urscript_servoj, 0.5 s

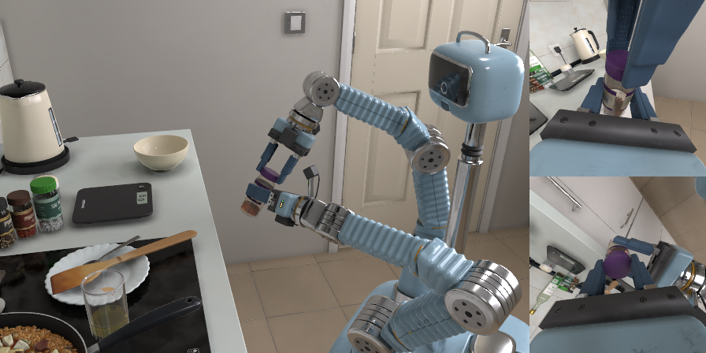R joints 91 -35 124 56 19 84 -58, 368 178 991, 33 41 -85, -92 -8 -39, 45. L joints -6 -42 9 142 32 -6 106, 387 200 944, 98 -18 -2, -17 -86 -48, 46. Torso joints 249. Camera -215 1117 1524, 48 -76 -44, -84 -54 0
servoj([1.5835, -0.6046, 2.1712, 0.9721, 0.3311, 1.4666, -1.0183]) # right
rq_move(132) # right
servoj([-0.1119, -0.7350, 0.1638, 2.4781, 0.5630, -0.1065, 1.8439]) # left
rq_move(129) # left
set_torso([0.249])

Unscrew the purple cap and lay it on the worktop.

servoj([1.5827, -0.6068, 2.1603, 0.9586, 0.3352, 1.4789, -1.9445]) # right
rq_move(159) # right
servoj([-0.1180, -0.7379, 0.1587, 2.4801, 0.5619, -0.1088, 1.8445]) # left
rq_move(156) # left
